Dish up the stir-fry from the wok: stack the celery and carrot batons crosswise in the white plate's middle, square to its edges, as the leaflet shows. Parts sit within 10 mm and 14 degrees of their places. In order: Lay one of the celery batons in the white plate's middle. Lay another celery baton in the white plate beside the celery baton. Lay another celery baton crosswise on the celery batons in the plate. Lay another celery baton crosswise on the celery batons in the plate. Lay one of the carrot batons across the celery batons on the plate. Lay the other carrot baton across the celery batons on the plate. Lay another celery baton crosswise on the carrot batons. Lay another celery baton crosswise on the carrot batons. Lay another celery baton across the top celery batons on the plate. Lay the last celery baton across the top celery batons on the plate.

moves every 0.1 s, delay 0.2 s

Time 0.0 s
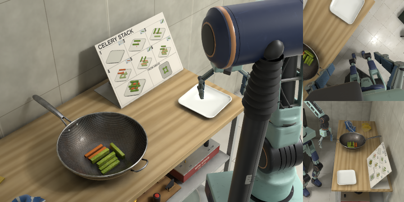C540 R565738538500600500599500513138e580623463

hold
B502500505
B507499516
B513498532
B519497547
B524497559
B527497566
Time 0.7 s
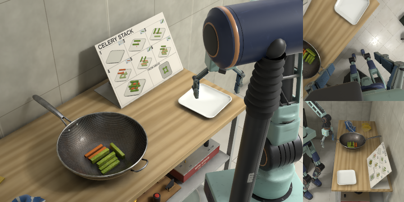C540 R558738540500600500598500520138e578623466

B528497570
B528496570
B526497565
B523497557
B518498545
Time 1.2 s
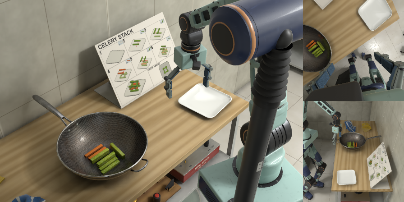C540 R532738544500600500590500544138e570623477

B512498531
B506499515
hold
hold
hold
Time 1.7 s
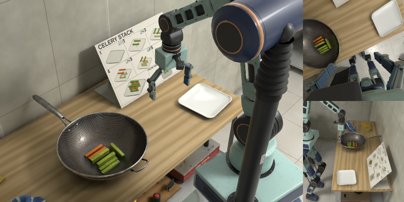C540 R518738544500600500584500555138e564623483

hold
hold
R494502498500500500462
R486505496500501500500
R478509493500506500500
R473512491500512500500
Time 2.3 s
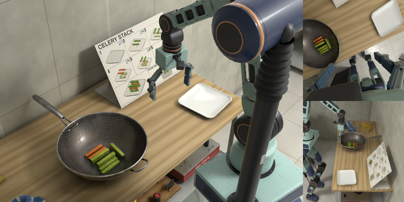C540 R518738543500600500584500554138e564623483

R471512491500516500500
R471512491500517500500
R473511491500518500500
R475511492500518501500
R477511493500518501500
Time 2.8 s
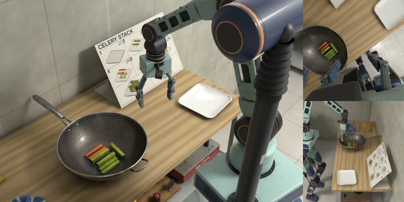C540 R504744539501600500594499534100e555626487

R478510493500518500500
R478510493500517500500
R478510493500517501500
R479510493500518501500
R479511493500518500500
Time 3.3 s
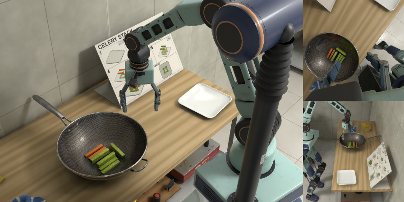C540 R491750535501600500600499501100e545629490

R479511493500518500500
R479511494500518500500
R479512494501518501500
R479513493501517501500
R479513493500517500500
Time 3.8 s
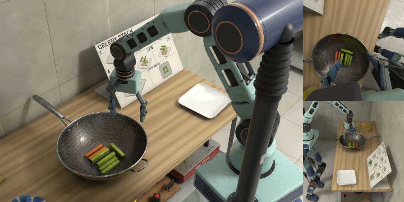C540 R479756532501600500594499467100e535634490

R478514493500518500500
R477516492500518501500
R478517492500517501500
R479518494500515500500
R481518495500513500500
